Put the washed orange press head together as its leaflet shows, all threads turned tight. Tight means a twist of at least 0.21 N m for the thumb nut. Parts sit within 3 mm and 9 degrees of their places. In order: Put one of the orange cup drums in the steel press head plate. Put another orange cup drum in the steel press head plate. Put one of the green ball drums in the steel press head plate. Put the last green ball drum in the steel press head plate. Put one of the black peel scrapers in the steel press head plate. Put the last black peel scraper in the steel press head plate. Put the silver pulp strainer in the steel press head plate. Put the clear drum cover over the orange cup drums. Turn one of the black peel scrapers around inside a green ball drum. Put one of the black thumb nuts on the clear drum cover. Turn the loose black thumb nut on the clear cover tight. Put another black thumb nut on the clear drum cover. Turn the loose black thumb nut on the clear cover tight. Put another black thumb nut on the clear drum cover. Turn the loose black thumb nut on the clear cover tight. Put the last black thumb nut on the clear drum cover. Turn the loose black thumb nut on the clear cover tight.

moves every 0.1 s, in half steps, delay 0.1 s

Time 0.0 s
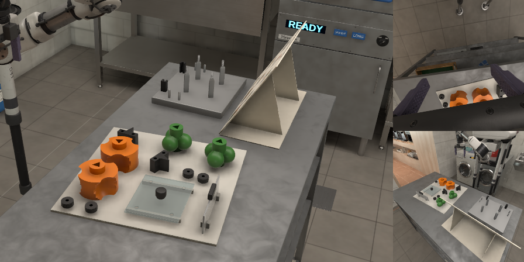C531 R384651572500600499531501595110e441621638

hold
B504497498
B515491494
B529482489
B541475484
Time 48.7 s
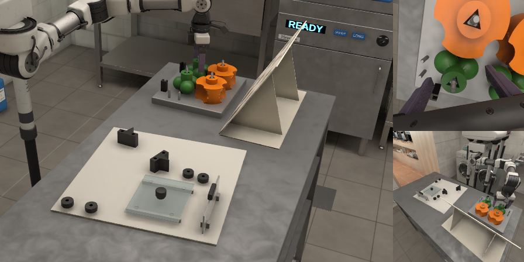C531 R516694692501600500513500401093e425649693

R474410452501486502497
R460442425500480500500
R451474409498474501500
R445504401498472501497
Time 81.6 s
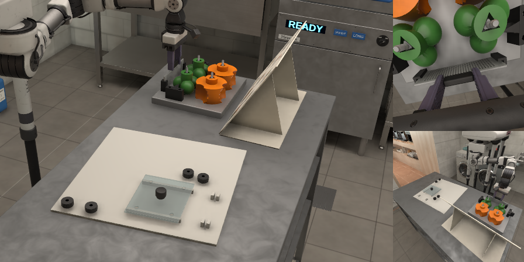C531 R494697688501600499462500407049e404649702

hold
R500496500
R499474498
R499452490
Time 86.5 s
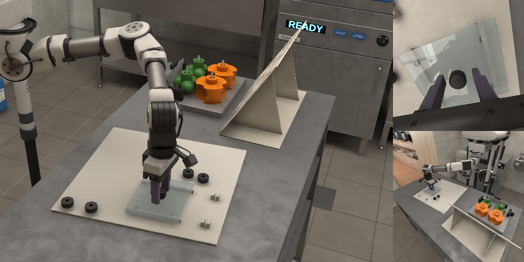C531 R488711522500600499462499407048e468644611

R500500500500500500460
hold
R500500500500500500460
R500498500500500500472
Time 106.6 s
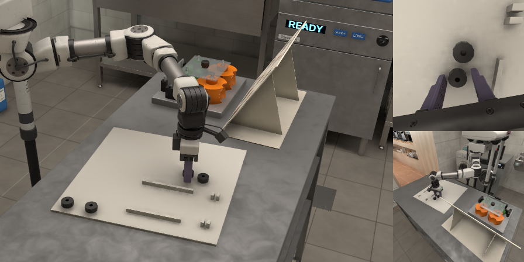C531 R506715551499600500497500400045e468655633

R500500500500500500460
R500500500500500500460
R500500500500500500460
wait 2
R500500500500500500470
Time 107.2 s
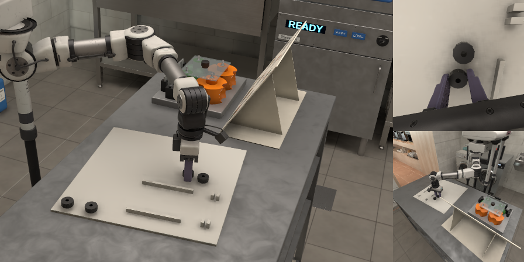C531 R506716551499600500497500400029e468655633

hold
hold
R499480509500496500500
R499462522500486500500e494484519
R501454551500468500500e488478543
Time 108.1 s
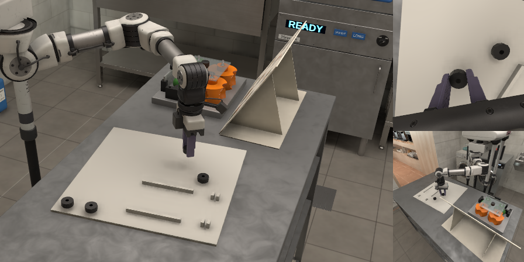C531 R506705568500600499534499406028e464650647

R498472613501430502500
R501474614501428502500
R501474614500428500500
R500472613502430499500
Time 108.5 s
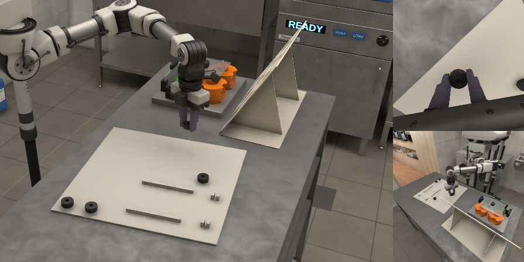C531 R506699592500600499576500435028e454645664

R498472613500430500500
R498472613500430500500
R499474615500428500500e440484553
R500472613501428502500e442484546
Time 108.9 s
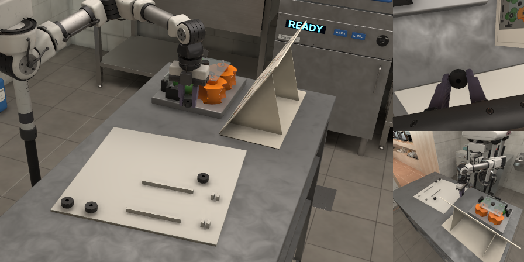C531 R506694615501600499598499479028e442640678

R500474613501430502500e444482539
R500472613500430500500e444480535
R499474615502430499500
R501474614502428499500
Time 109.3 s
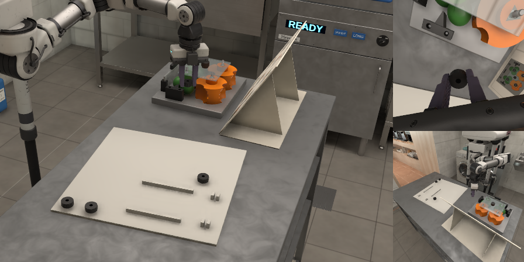C531 R506688638501600499595499530028e430636687

R500478613500430500500
R499482603500436500500
R498488590500446500500
R500500564500460500500
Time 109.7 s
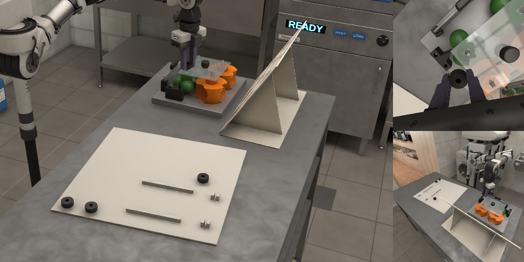C531 R505684661501600499571500570028e420632691

R500508542500474500500
R500508519502488499500
R500504506
R500500500500500500500
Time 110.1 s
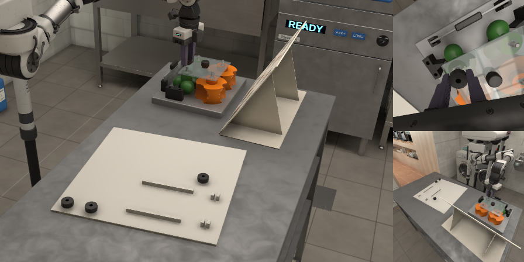C531 R505685668502600500558499581028e417632692

hold
hold
R499506498
R499512498
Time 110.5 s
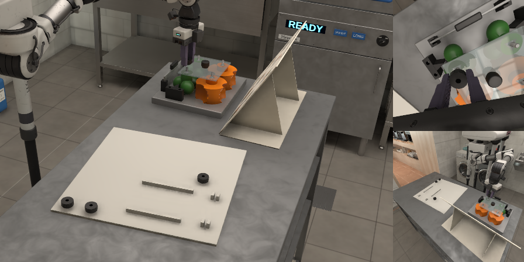C531 R505685668501600500558500581028e417632692

R499516498
R500514500
R500514500
R500514500
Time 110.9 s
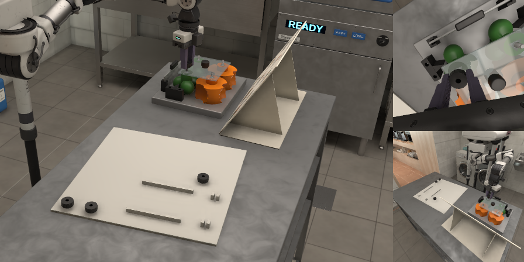C531 R505688668501600500558500581028e417633693

R500514500
R500512500
hold
hold
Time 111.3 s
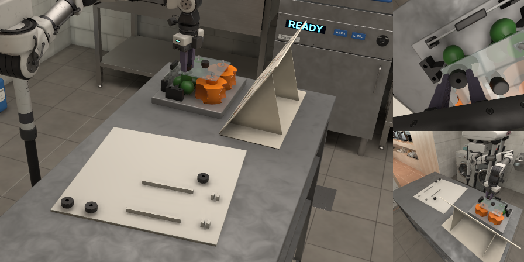C531 R505690668501600499558500581028e417634693

R500504500503546501500
R500504500502592499500e505526507
R500504500500616500500
R500504500500618500500
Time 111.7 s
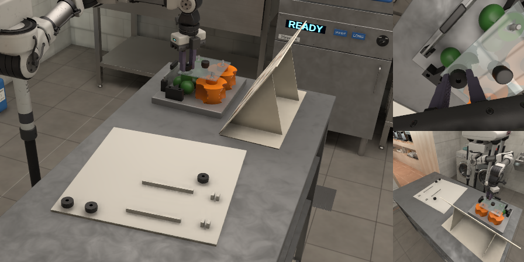C531 R505690668501600500586499552028e418636694

R502504499500618500500
R502504499500618500500
R502502499500620500500
R502502499500620500500
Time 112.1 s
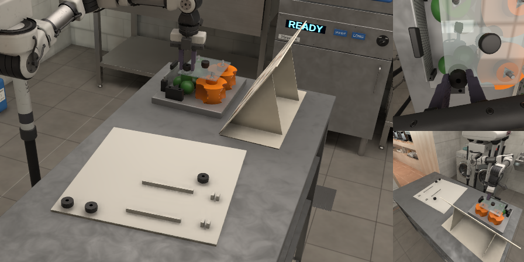C531 R505690668501600500596499472028e418641695

R502502499500620500500
R502502499500618500500
R502502499500618500500
R502502499500620500500
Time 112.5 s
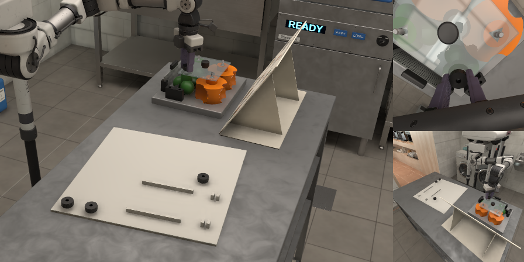C531 R505690668501600500544500410028e419645696

R502502499500620500500
R502502499500618500500
R502502499500618500500
R502502499500620500500
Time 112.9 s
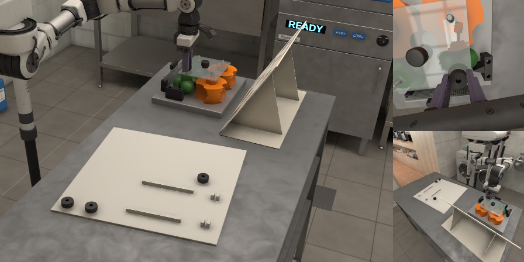C531 R505690668501600500463500407028e419648696

R502502499500620500500e502500499
R502502499500620500500e499488498
R502502499500618500500
R502502499500618500500
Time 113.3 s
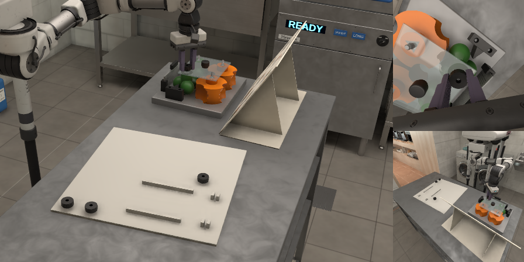C531 R505690668501600500406501466028e419648696

R502502499500618500500
R501502497500618500500
R501502497500618500500e500498500
R502502499500618500500e497486499
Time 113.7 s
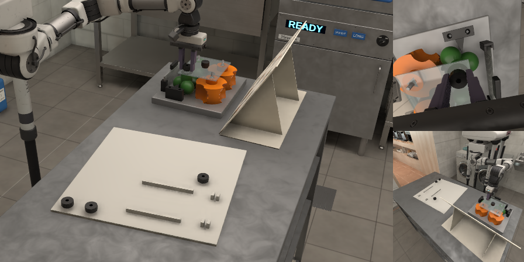C531 R505690668501600500411501546028e420650696

R502502499500618500500
R502502499500618500500
R502500499500618500500
R502500499500610500510
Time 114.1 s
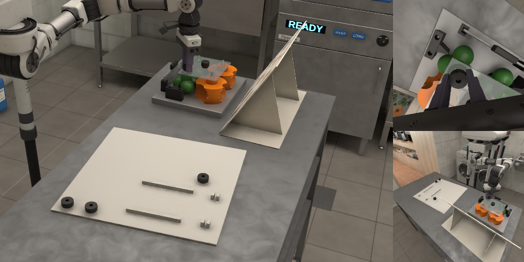C531 R505690668501600500475500597028e420649696

R502500499500572500500
hold
hold
R500500500500492500500
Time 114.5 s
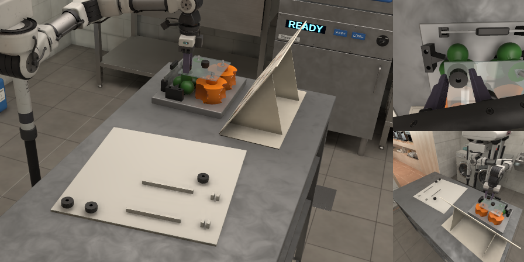C531 R506690668501600500517500599038e420650696

R500500500500454500500
R500500500500410500500
R498500501500386500500
R498500501500382500500
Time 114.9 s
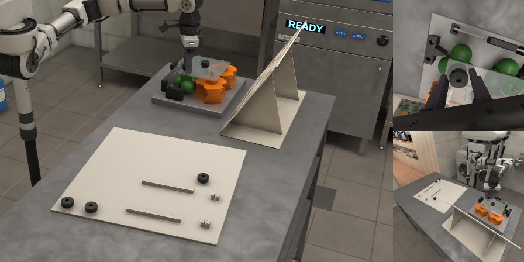C531 R505690668501600500476500597038e420649696

R500500500499382498500
R500500500500382500500
R500500500500382500500
R500500500500382500500
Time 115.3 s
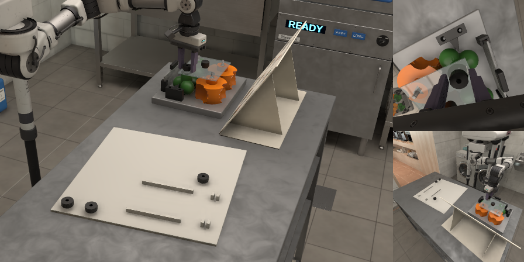C531 R505690668501600500412501547038e419647696

R500500500500382500500
R500500500500382500500
R500500500499382498500
R500500500499382498500
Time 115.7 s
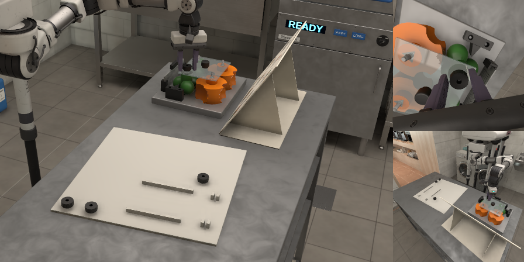C531 R505690668501600500406501466038e419643695

R498500501500382500500
R500500500500382500500
R500500500500382500500
R500500500500382500500
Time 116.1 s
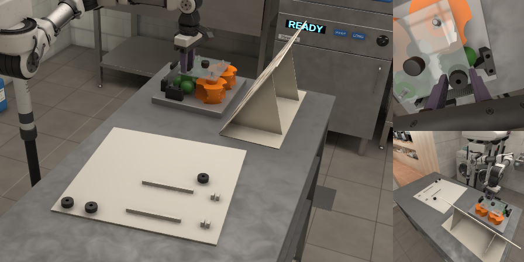C531 R505690668501600500462501407038e418639694

R500500500500382500500
R500500500500382500500
R500500500500382500500e497494499
R500500500500382500500e498500501
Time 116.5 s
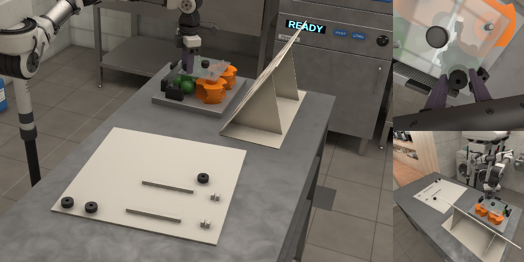C531 R505690668501600500544500410038e417634693

R500500500500384500500
R500500500500384500500e499504503
R500500500502382499500e499506503
R501500502500382500500
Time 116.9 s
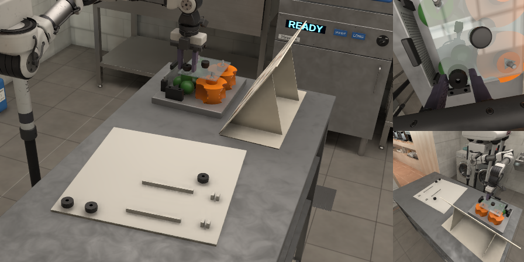C531 R505690668501600500596499471038e417633693

R500500500500382500500e500502500
R500498500500382500500e501506502
R500500500500382500500
R500500500500390500500
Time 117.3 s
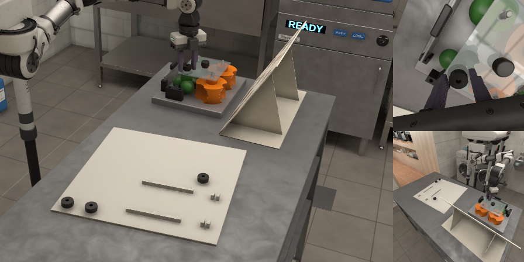C531 R505690668501600500585499552038e417634693

R499500498500428500500
R500500500
hold
R500500500500500500486
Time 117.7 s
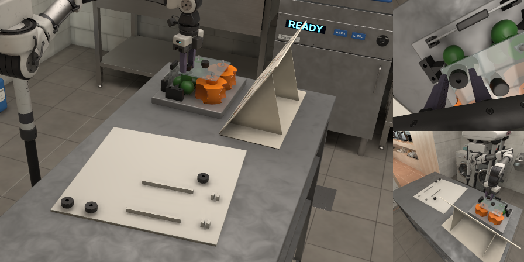C531 R505690668501600500556500583038e417631692

R500500500
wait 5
R500500500500500500492
hold
hold
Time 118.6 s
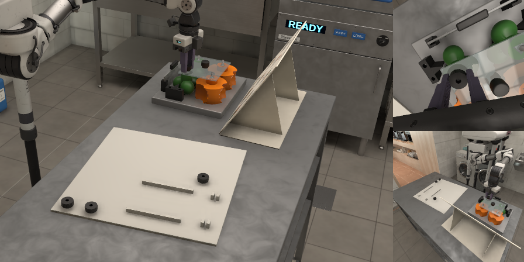C531 R505690668501600500556499583029e417631692

R500500500500546500500
R500500500500594500500
R500500500500616500500
R500500500500616500500
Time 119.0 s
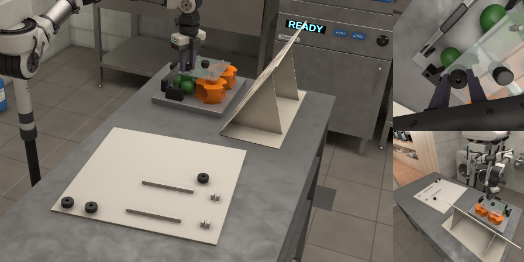C531 R505690668501600500585499553029e417633693

R500500500500618500500
R500500500500618500500
R502500499500618500500e505528507
R502498499500618500500
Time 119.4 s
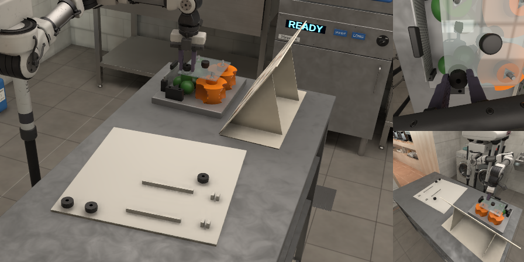C531 R505691668501600500596499473029e418638694

R502498499500618500500
R502498499500618500500
R502498499500618500500
R502498499500618500500
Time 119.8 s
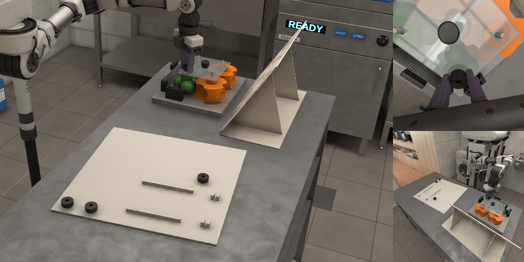C531 R505691668501600500545500411029e418643695

R502498499500620500500
R502498499500620500500
R502498499500618500500
R504498499500618500500
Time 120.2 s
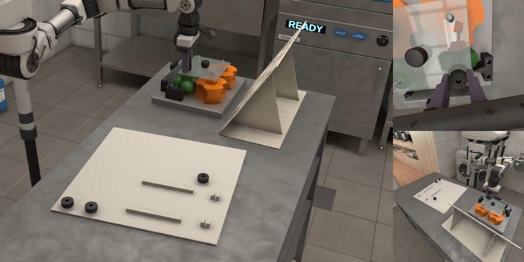C531 R505691668501600500463500407029e419646696

R504498499500618500500
R504498499500618500500
R502498499500618500500
R501498497500618500500e502500499
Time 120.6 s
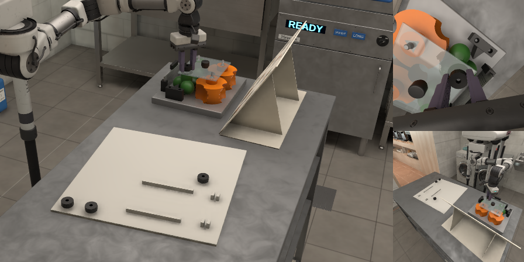C531 R505691668501600500406501465029e420649696

R501498497500618500500e499488498
R501498497500618500500
R501498497500618500500
R501498497500618500500
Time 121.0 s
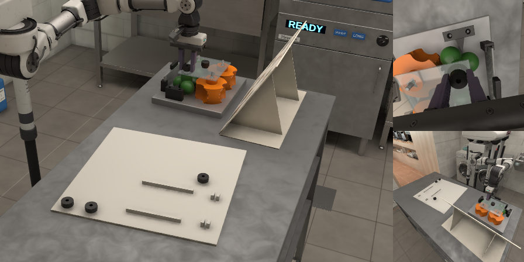C531 R505691668501600500411501546029e419648696

R501498497500620500500
R501496497500620500500
R501496497500618500500
R501496497500610500510
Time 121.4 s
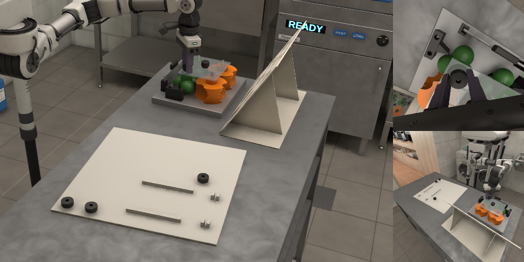C531 R505691668501600500475500597029e420651696

R502496499500572500509
hold
hold
R502496499500500500500
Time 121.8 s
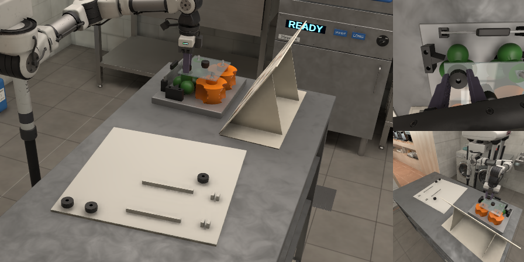C531 R505691668501600500517500599034e420652696

R499500498
R499502498500492500500
R500500500500454500500
R500500500500410500500
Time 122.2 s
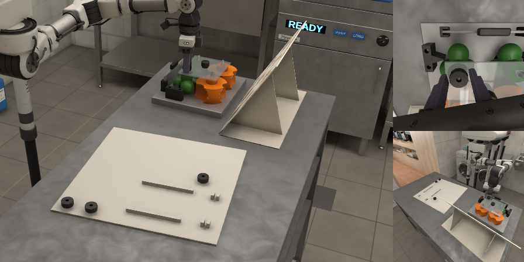C531 R505691668501600500512500599038e421652696

R500500500500386500500e490460497
R498500501500382500500
R499498503500382500500
R500500500500382500500
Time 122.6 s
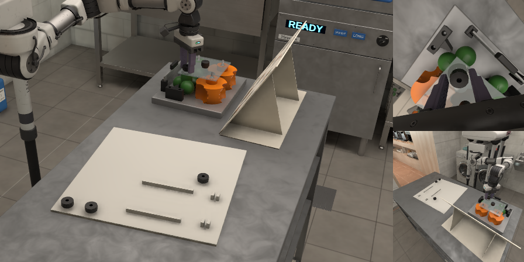C531 R505690668501600500439501579038e419646696

R500500500500382500500
R500500500500382500500
R500500500499382498500
R500500500499382498500
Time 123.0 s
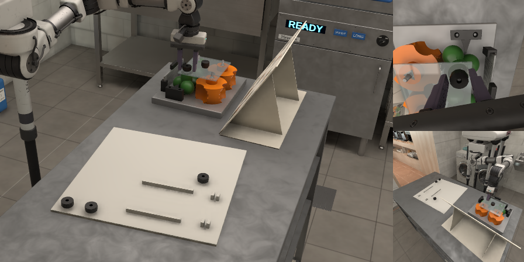C531 R505690668501600500400501507038e419643695

R498500501500382500500
R500500500500382500500e499490498
R500500500500382500500
R500502500499382498500
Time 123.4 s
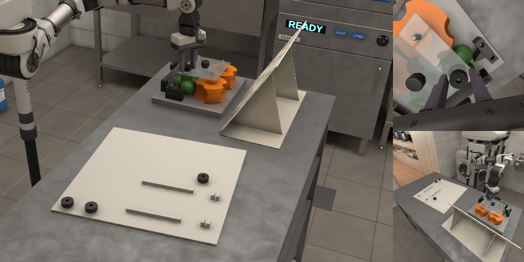C531 R505690668501600500428501431038e418639694

R500500500499382498500
R500498500500382500500
R500500500500382500500
R500500500500384500500e498484494
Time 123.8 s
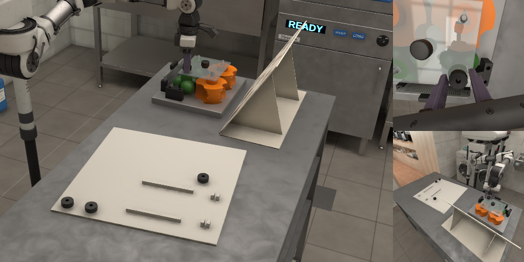C531 R505690668501600500503500400038e417635693

R500500500500384500500e498502501
R500500500500382500500e499512504
R500500500500382500500
R500500500500382500500e498500501
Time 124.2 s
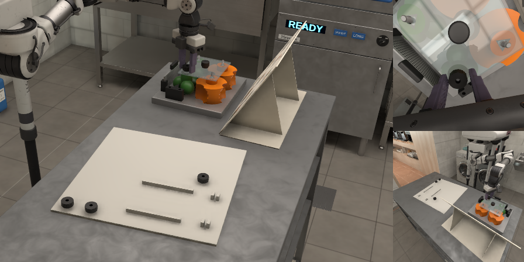C531 R505691668501600500576499435038e418634693

R500498500500382500500e498502501
R500500500500382500500
R501500502500382500500e500498500
R500500500502382499500e501506502
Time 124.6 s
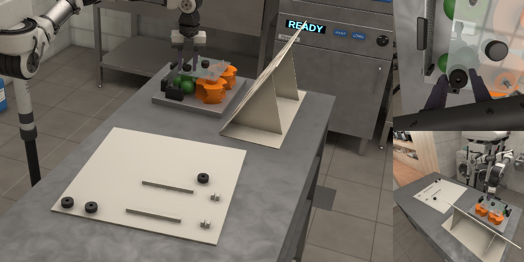C531 R505690668501600500599499513038e417634693

R500500500500382500500
R500500500500390500500
R500500500500428500500
hold
